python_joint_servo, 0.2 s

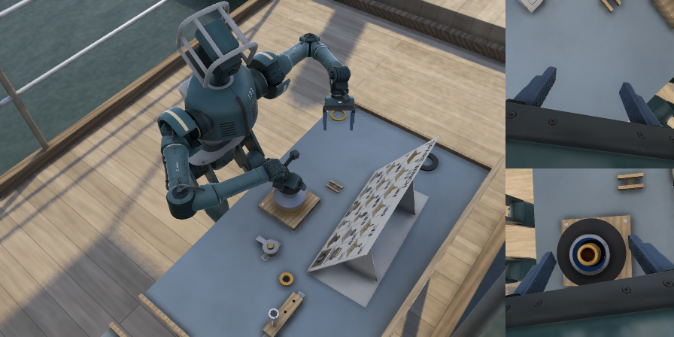R joints 97 35 -95 110 -67 62 -37, 383 -9 145, -14 48 -87, 96 29 0, 105. L joints 127 112 -120 136 -86 75 -20, 318 333 122, 34 -35 -87, -73 -68 -1, 92. Torso joints 371. Base. Camera 1083 -711 1458, -50 39 -78, 67 74 -7
right.servo_j([1.699, 0.615, -1.663, 1.919, -1.170, 1.085, -0.653])
right.gripper.move(0.105)
left.servo_j([2.220, 1.947, -2.097, 2.379, -1.508, 1.307, -0.341])
left.gripper.move(0.092)
torso.move(0.371)
base.move(0.000, 0.000, 0.000)

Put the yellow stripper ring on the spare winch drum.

right.servo_j([1.725, 0.635, -1.651, 1.916, -1.136, 1.112, -0.670])
left.servo_j([2.211, 1.999, -2.073, 2.371, -1.491, 1.335, -0.394])
